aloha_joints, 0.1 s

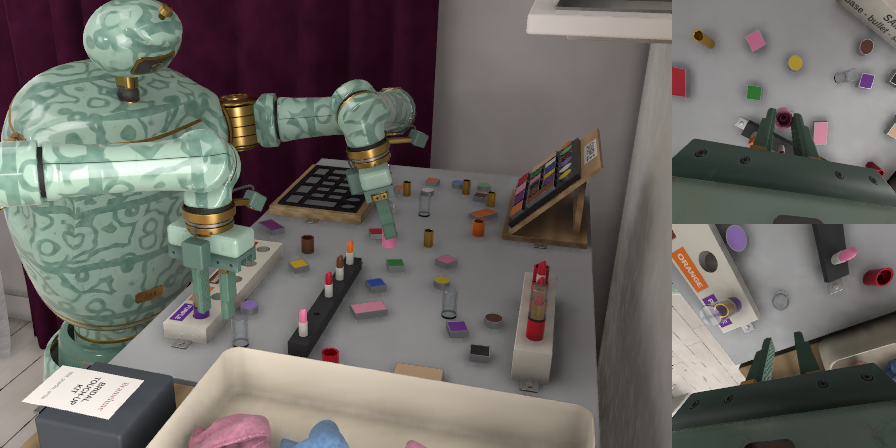R joints 131 26 -101 95 -105 105 -78, 562 -103 88, 0 0 -100, 93 37 0, 29. L joints 117 45 -79 107 138 -140 -18, 567 242 107, 17 19 -97, 74 -67 0, 23. Torso joints 129. Base. Camera 1331 -588 590, -68 63 -39, 68 73 0
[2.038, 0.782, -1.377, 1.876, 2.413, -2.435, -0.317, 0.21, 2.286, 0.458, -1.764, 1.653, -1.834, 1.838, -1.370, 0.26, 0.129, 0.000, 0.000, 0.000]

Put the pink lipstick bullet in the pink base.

[2.036, 0.783, -1.376, 1.878, 2.412, -2.434, -0.318, 0.16, 2.286, 0.458, -1.765, 1.654, -1.834, 1.838, -1.369, 0.26, 0.130, -0.016, 0.004, 0.094]
